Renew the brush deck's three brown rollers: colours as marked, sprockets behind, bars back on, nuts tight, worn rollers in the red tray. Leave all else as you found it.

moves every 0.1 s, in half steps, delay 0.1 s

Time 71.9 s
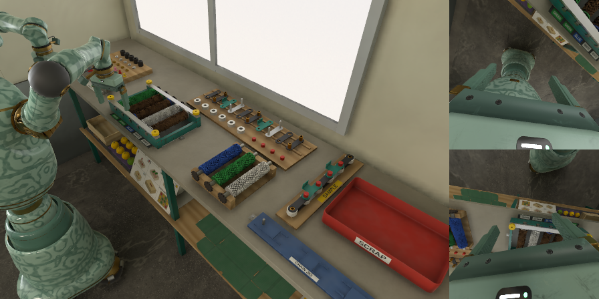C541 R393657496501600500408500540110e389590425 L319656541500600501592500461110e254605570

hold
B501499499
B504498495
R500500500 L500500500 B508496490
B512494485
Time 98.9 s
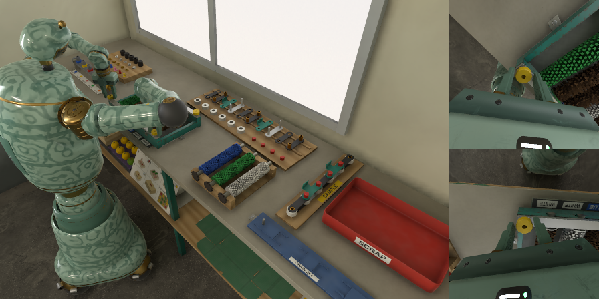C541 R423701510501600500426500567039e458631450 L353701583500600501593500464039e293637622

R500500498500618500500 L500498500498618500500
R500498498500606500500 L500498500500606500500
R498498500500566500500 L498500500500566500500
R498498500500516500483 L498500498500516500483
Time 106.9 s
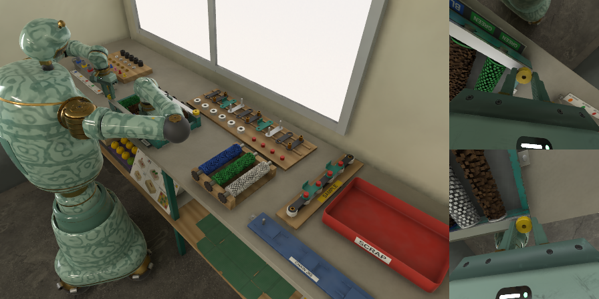C541 R423700510500600500583500445031e460649449 L353700583499600500402499522030e293653622

R500498500502382502500 L502498502502382500500
R500496500502382502500 L502496502502384500500
R498494500500384502500 L502496502502384500500
R498496500500396500500 L500496500502396500500
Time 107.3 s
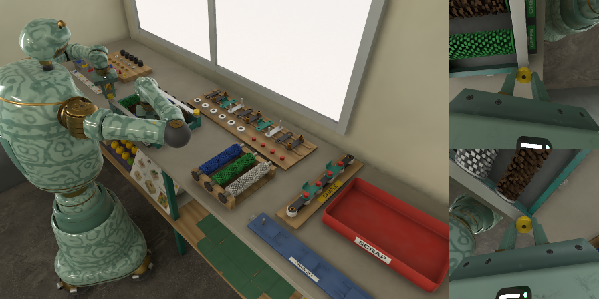C541 R423699511500600500595500531031e459654449 L353699583500600500422500437030e294659621

R500498500500438500500 L500496500500438500500
R500498498500478500500 L500498500500478500500
hold
hold
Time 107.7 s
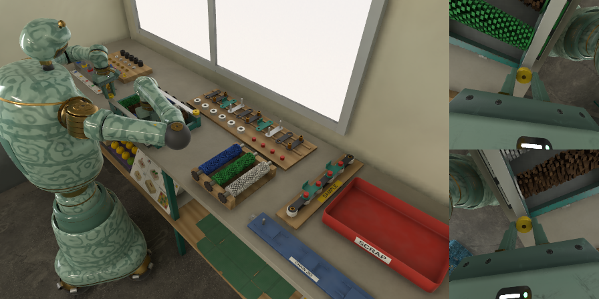C541 R423699510501600500583500556031e459656449 L353699583500600500443500418030e294661621

R503478495500504502500
R512460488500508502500 L498496500
R532470473500518500500 L491476508
R548490456500528500500 L479458520500500500500
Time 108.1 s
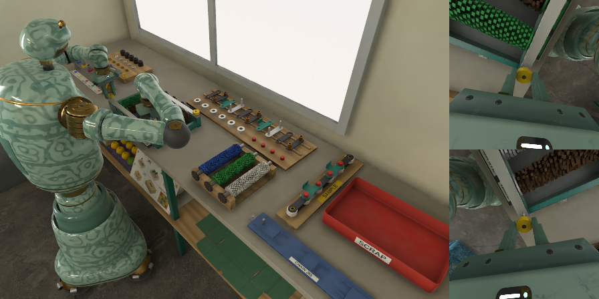C541 R426694507500600500586500550031e459652444 L353697584500600500443501418030e293659621

R556502446500534500500 L452470542
R554512449500534498500 L431498562
R546538458498528498500 L427530564
R531568469498520500500 L442556552500500500500
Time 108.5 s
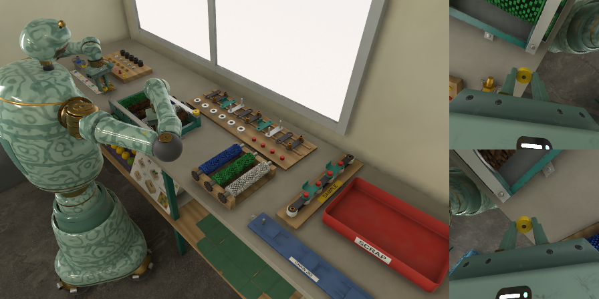C541 R438698497500600500596500528031e454652427 L340696595500600500443500418030e273655618

R517584483500510500500 L470580529
R507584493 L489594510
R500566498 L498580500
R498544500 L500554498
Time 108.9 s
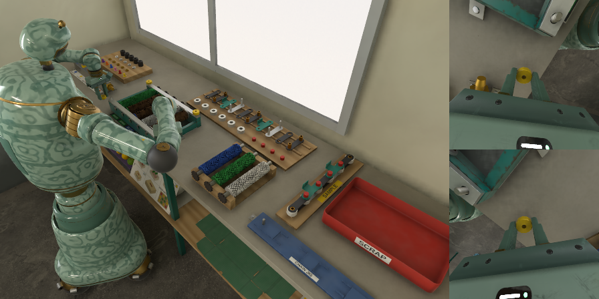C541 R440715495499600500597501524031e451657423 L336714599500600500442500418030e265659614

R498520500 L500524498
R498504500500500500517 L500506498500500500518
hold
hold
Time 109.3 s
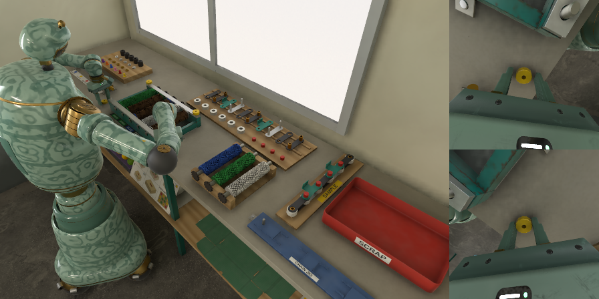C541 R440718495499600500597501524048e451659423 L336718599500600500442500418048e265660614

hold
hold
hold
R500470500502500498500 L500472500
R502436500 L500440500
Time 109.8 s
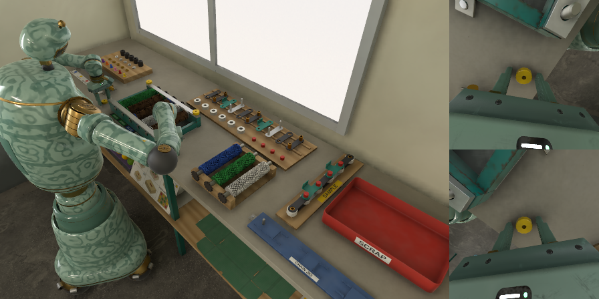C541 R440715495500600500597500524048e451658423 L336715599500600500442500418048e265660614

R500410498500502500500 L498414500
R500402502498510500500 L502404502500508500500e510462511
R507420517498548500500 L517418507500542500500
R513446532500588500500 L532440513500578500500
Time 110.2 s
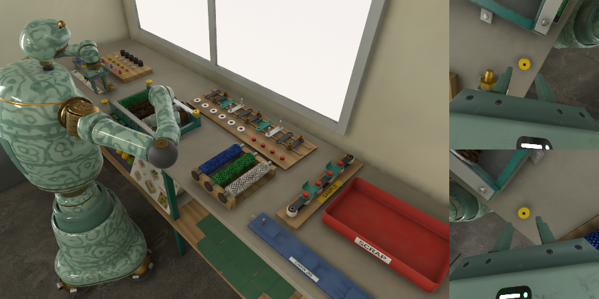C541 R441696496500600500600499508048e453651425 L337697600500600500432500427048e268653616

R519468540500608500500 L543466517500598500500
R516488538498612500500e516480536 L545486517500604500500
R516494538500614500500 L545494517500608498500
R517494540500614498500 L545494517500610498500
